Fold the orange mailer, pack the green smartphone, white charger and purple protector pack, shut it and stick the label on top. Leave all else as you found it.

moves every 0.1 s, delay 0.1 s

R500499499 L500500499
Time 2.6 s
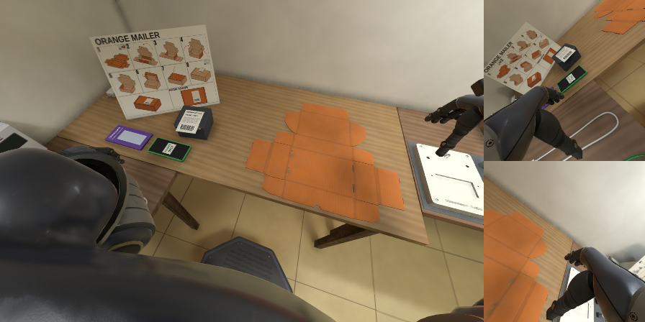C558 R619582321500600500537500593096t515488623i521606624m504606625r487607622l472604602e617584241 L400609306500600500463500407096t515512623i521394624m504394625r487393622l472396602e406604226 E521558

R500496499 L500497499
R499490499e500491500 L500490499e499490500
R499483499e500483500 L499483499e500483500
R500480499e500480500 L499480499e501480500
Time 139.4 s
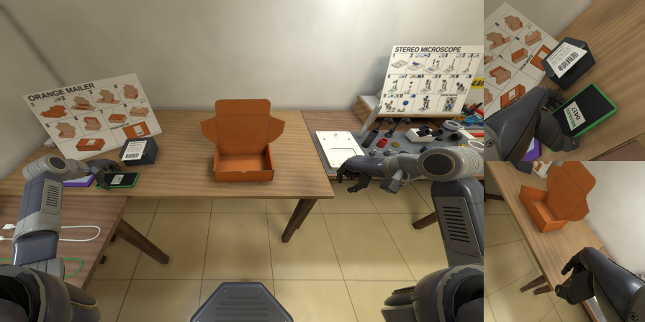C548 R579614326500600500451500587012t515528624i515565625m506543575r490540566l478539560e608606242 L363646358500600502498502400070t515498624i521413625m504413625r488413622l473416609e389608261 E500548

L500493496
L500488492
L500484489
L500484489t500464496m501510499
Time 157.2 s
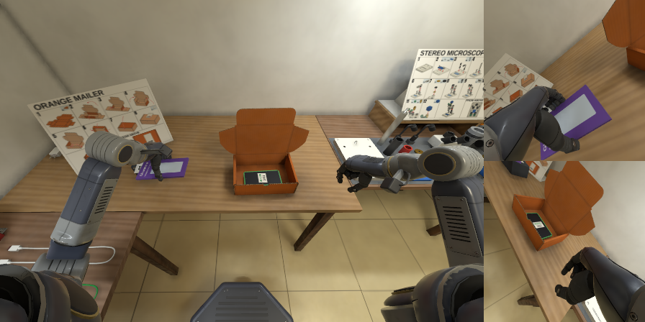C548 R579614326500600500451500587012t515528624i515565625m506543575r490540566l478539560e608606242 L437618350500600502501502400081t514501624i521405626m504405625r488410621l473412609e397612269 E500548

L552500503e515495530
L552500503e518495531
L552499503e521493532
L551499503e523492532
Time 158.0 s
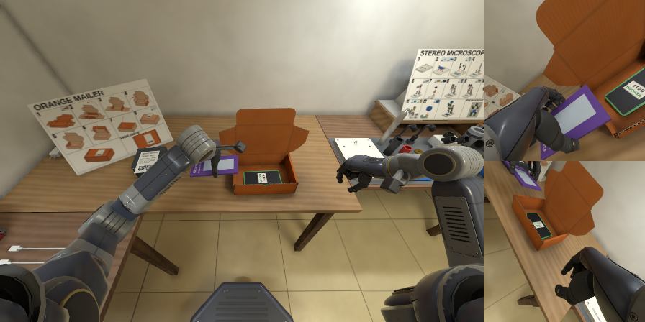C549 R579614326500600500451500587012t515528624i515565625m506543575r490540566l478539560e607606242 L483618353500600502501502400081t514501624i521405626m504405625r488410621l473412609e418605296 E500548

L551499503t501486501i501510501m500505500r500501500e536488523
L551499503e538487520
L551500503500499499500e540487517
L550501503e541487514
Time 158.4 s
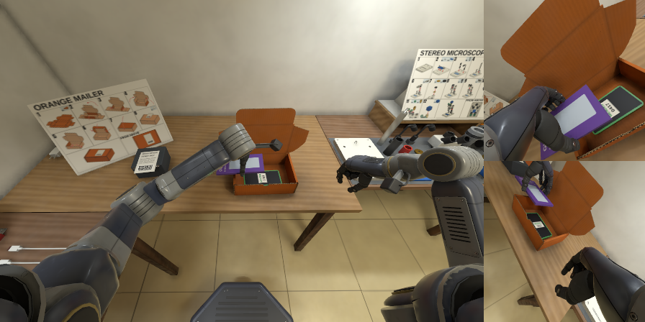C549 R579614326500600500451500587012t515528624i515565625m506543575r490540566l478539560e607606242 L506618354500600502502502400081t515501624i522405626m504405625r488410621l473411609e435600305 E500548

L546510503e536492508
L538522504
L521537504
L506545504
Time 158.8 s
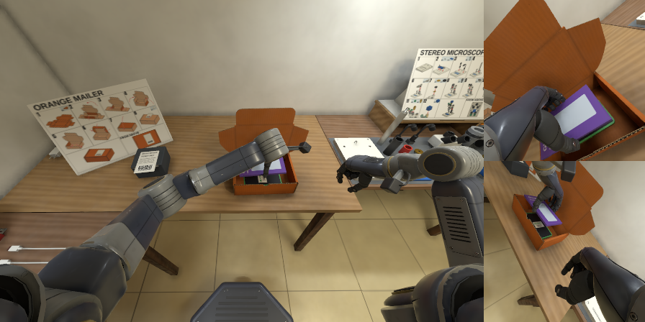C549 R579614326500600500451500587012t515528624i515565625m506543575r490540566l478539560e607606242 L519630356500600502502502400081t515501624i522405626m504405625r488410621l473411609e447599306 E500548

L499539503
L498528501
L498520500e498505496
L499514499t500490501i499507501m500504500
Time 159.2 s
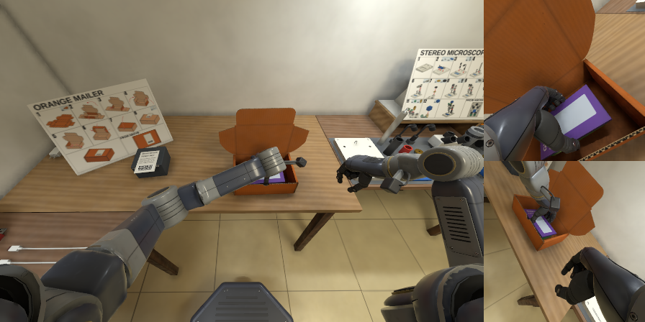C549 R579614326500600500451500587012t515528624i515565625m506543575r490540566l478539560e607606242 L519642357500600502502502400081t515501624i522406626m504405625r488410621l473411609e446604302 E500548

L499507499t500497500i500502500m500501500l500499500
Lt500501500i500499500m500499500r500499500
Lt500502500i500497500m500497500r500497500l500498499
Lt500503500i500497500m500496500r500496500l500497499
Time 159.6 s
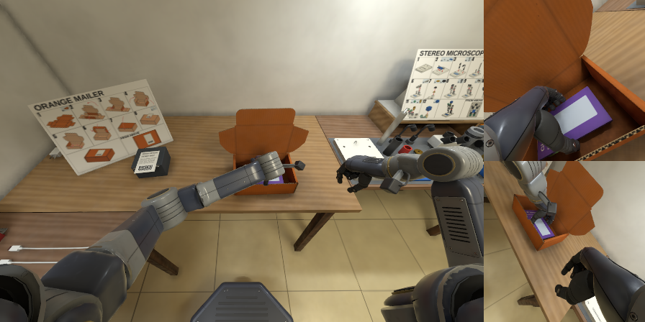C548 R579614326500600500451500587012t515528624i515565625m506543575r490540566l478539560e607606242 L520643357500600503502503400084t515503624i522404626m504403625r488410621l473410609e446605302 E500548

Lt500504500i500496500m500495500r500495500l500496498
Lt500507499i500494499m500493500r500484500l499489495
Li500494499m500495500r500484500l500492496
Lr500487499l499493497
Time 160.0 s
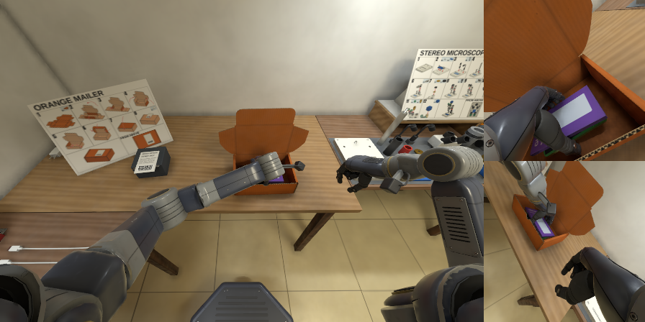C548 R579614326500600500451500587012t515528624i515565625m506543575r490540566l478539560e607606242 L519643357500600502502502400096t515510623i522395625m504396625r488393621l473402606e446605302 E500548

L499499499500500500500i499499500r500498500l499494497
Lr500503500
hold
hold
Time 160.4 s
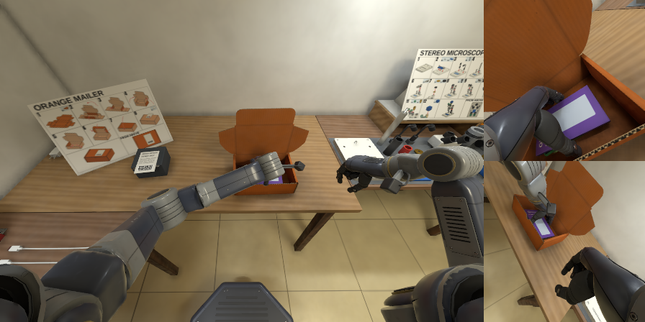C549 R579614326500600500451500587012t515528624i515565625m506543575r490540566l478539560e607606242 L519643357500600502502502400096t515511623i521396625m504396625r488395621l472397603e446605302 E500548

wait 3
L498499500
hold
hold
L499499499
hold
L499495498
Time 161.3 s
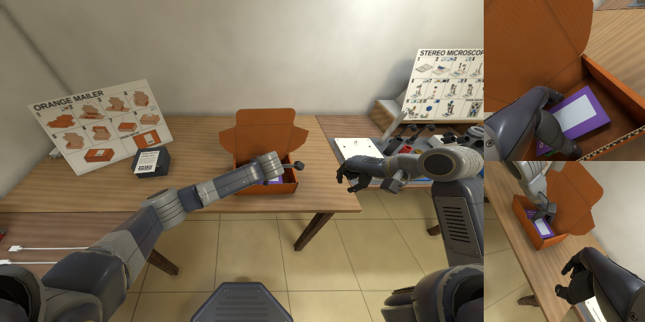C549 R579614326500600500451500587012t515528624i515565625m506543575r490540566l478539560e607606242 L519643357500600502502502400096t515511623i521396625m504396625r488395621l472397603e446605302 E500548

L499478497
L499459496
L498451495e502481513
L494452494500501500500t500492501i500504501m500504500r500505500l500503502e499481513
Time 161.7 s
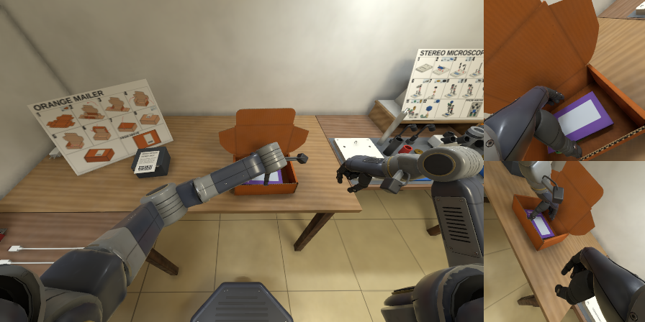C548 R579614326500600500451500587012t515528624i515565625m506543575r490540566l478539560e607606242 L519629356500600503502503400096t515511623i521396625m504395625r488395621l472397603e446600305 E500548

L480462492501504500500t500484501i500512501m500512500r500513500l500509504e485491506
R497499500t500496500i500504500 L465473489501507500500t500485501i500512500m500512500r500513500l500509504e469501498
R491497502502501499500t500488500i500513500 L456484487501509500500t500488500i500510499m500512500r500513500l500507503e459509491
R484495504504502498500t500480500i500520500 L452490486502510500500i500510500m500512500r500512500l500508503e456513484
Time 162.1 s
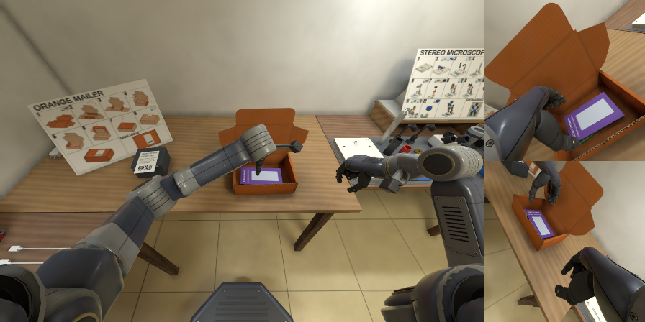C548 R577614327500600501452499588018t515524625i515570625m506544575r490540566l478539560e607606243 L506616352501600505493505400071t515494624i521409625m504408625r488409621l472406607e434599305 E500548

R481494505505502497500t500480500i500520500 L451493486501510499500t500493500i500506500m500511500r500506500l501511502e455514479
R481494505505502498500 L452493486501509499500i500506500m500505500r500505500e457513476
R481495506505502498500 L452494486502509500500i500504500m500503500l500504500e460513472
R481495506505502498500 L452494486502510500500t500497500i500502500m500501500e462512468
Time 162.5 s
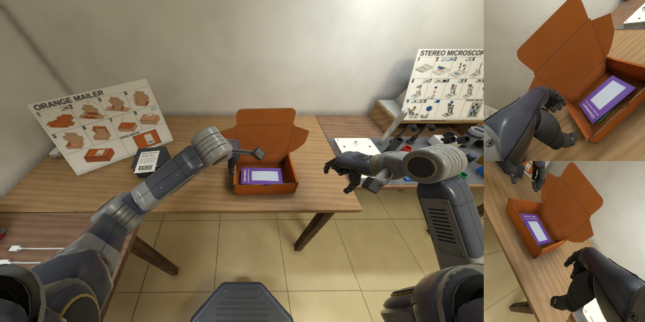C549 R569611330504599509455494589048t515504625i515589625m506544575r490540566l478539560e606607246 L483613346503600508477508403055t515488624i521418625m504418625r488418621l473417609e415606294 E500548

R481495506505502498500 L452494487501510500500t500499500i500502500e465511465
R481495505505502498500 L452493487501510500500t500496500i500503500m500502500e470510463
R482495505504502498500 L452493486502510500500t500501500i500501500m500501500e473509462
R482494506504502498500 L452493486502509500500t500501500e477508461
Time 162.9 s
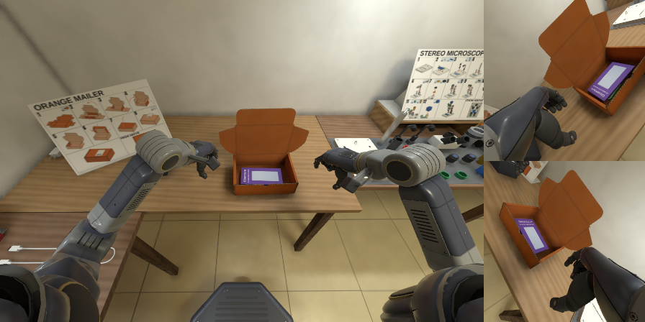C548 R562610333507599515457490590048t515504625i515589625m506544575r490540566l478539560e606607251 L464610341504599510464511407051t515485624i521420625m504420625r488418621l472417609e401611278 E500548

R481494506505502498500 L452493487501509499500e481506463
R482495506505502498500 L452493487501510499500
R482495505505502498500 L452494486502510500500
R483495505505502498500 L456494487502509500500
